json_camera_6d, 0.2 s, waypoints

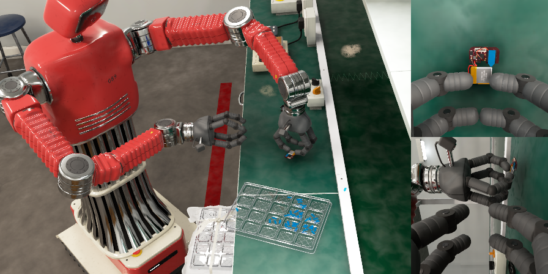R 111 -23 1586, 99 -4 -15, 13 79 61, 19, tips 18 -17 146, 18 17 147, -18 18 147, -18 -18 147. L 277 39 1586, 13 78 62, -82 -27 50, 14, tips 18 16 131, 18 -14 131, -18 -8 128, -18 8 128. Camera 1050, -13 -78 -61
{"right": {"position": [0.111, -0.023, 1.586], "rotation": [-0.089, 0.617, -0.782, 0.126, 0.786, 0.606], "gripper": 0.019, "thumb": [0.018, -0.017, 0.146], "index": [0.018, 0.017, 0.147], "middle": [-0.018, 0.018, 0.147], "ring": [-0.018, -0.018, 0.147]}, "left": {"position": [0.277, 0.039, 1.586], "rotation": [-0.557, 0.571, -0.603, -0.821, -0.268, 0.504], "gripper": 0.014, "thumb": [0.018, 0.016, 0.131], "index": [0.018, -0.014, 0.131], "middle": [-0.018, -0.008, 0.128], "ring": [-0.018, 0.008, 0.128]}}

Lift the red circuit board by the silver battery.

{"right": {"position": [0.111, -0.022, 1.586], "rotation": [-0.089, 0.617, -0.782, 0.126, 0.785, 0.606], "gripper": 0.019, "thumb": [0.018, -0.017, 0.146], "index": [0.018, 0.017, 0.146], "middle": [-0.018, 0.018, 0.146], "ring": [-0.018, -0.018, 0.146]}, "left": {"position": [0.271, 0.032, 1.579], "rotation": [-0.279, 0.654, -0.703, -0.951, -0.088, 0.296], "gripper": 0.000, "thumb": [0.018, 0.012, 0.129], "index": [0.018, -0.008, 0.128], "middle": [-0.018, -0.008, 0.128], "ring": [-0.018, 0.008, 0.128]}}
